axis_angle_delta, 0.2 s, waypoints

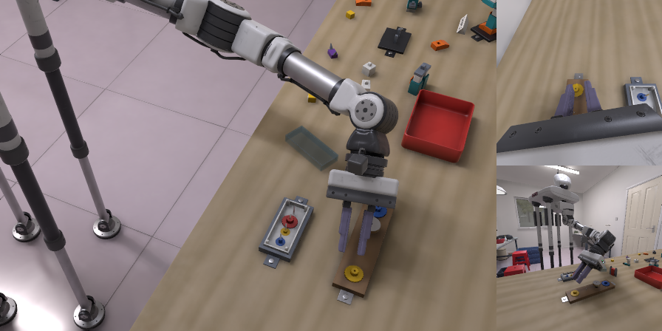R 793 -463 66, -17 -74 -65, -98 21 1, 21. Camera 613 -969 835, 1 67 -75, 100 -1 1

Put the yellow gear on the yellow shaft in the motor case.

position: 1.0 -1.5 -1.8; rotation: 0.08 -0.28 0.96 2.0
